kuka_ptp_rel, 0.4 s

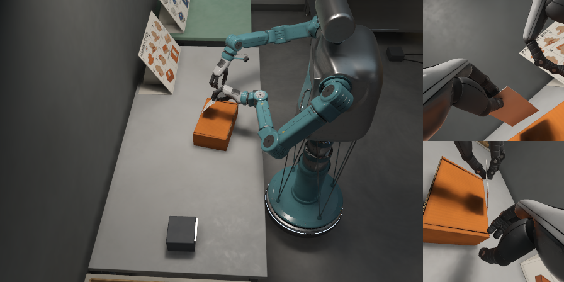R joints 50 35 -47 93 63 -63 -12, 537 -140 155, 4 4 -100, 63 77 6, 31, tips 15 24 124, 21 69 125, 4 70 125. L joints 47 20 -80 104 -39 -71 85, 537 2 192, 74 -10 -67, -66 9 -74, 0, tips 15 -40 124, 20 -51 125, 4 -53 125. Torso joints 366. Base. Camera 350 1373 1485, 10 -65 -76, -99 -13 -2

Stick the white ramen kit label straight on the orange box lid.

R: PTP_REL {A1 1.35, A2 -1.76, A3 -0.58, A4 -2.19, A5 0.48, A6 -0.77, A7 -1.18}
R: GRIP(29.3)
R: SET_thumb({thumb_x 0.0, thumb_y 0.2, thumb_z -0.1})
R: SET_index({index_x 0.0, index_y 0.8, index_z 0.1})
R: SET_middle({middle_x 0.0, middle_y -0.7, middle_z 0.3})
L: PTP_REL {A1 0.02, A2 -0.07, A3 0.06, A4 -0.23, A5 0.03, A6 0.16, A7 0.07}
L: SET_index({index_x -0.2, index_y 1.2, index_z -0.5})
